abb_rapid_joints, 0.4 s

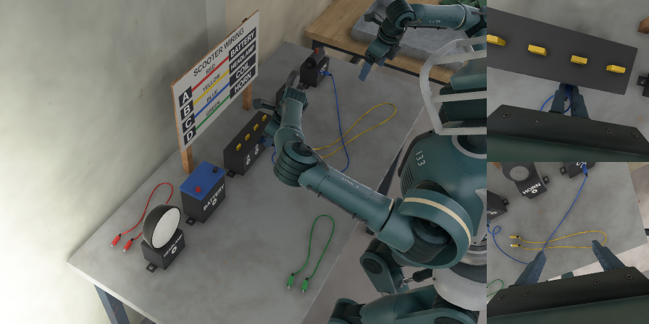R joints 140 70 -111 121 -73 98 -120, 372 -308 219, 21 -4 -98, -19 -98 0, 88. L joints 101 4 -107 73 -92 71 -110, 561 -30 48, 32 0 -95, 0 -100 0, 11. Torso joints 325. Base. Camera 54 941 1133, 36 -58 -73, -85 -52 0
T_ROB_R: MoveAbsJ [140.5,70.1,-111.3,121.3,-73.2,98.3,-119.7], vmax, fine, tool0;
T_ROB_R: g_MoveTo 88.3;
T_ROB_L: MoveAbsJ [101.1,3.8,-107.5,72.9,-91.9,70.5,-109.7], vmax, fine, tool0;
T_ROB_L: g_MoveTo 11.5;
Set_torso [324.9];
Set_base [0.0,0.0,0.0];

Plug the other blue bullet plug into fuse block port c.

T_ROB_L: MoveAbsJ [101.1,3.9,-107.2,72.9,-91.4,70.7,-109.8], vmax, fine, tool0;
T_ROB_L: g_MoveTo 25.5;
Set_base [-0.1,0.0,0.0];
